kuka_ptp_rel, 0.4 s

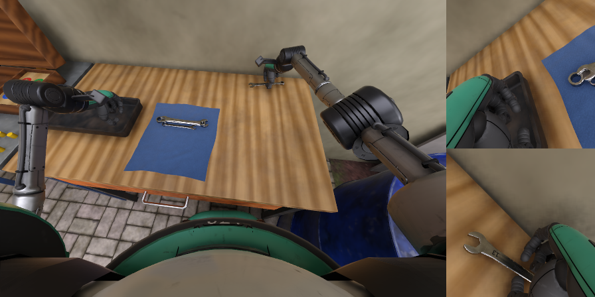R joints 70 12 -45 29 40 -46 6, 740 -209 803, 1 -1 -100, 100 8 1, 12, tips 17 28 107, 18 66 108, 6 43 74, -10 40 66, -22 39 60. L joints 5 34 14 119 36 -83 6, 467 360 879, 0 0 -100, -100 0 0, 11, tips 17 -28 107, 18 -66 108, 7 -43 74, -10 -41 66, -22 -39 59. Torso joints 250. Base. Head 0 54. Camera 121 0 1284, 48 0 -88, 0 -100 0

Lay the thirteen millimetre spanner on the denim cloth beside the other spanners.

R: PTP_REL {A1 0.37, A2 -0.57, A3 0.17, A4 -1.56, A5 0.28, A6 0.70, A7 -0.80}
R: GRIP(11.5)
L: GRIP(10.9)
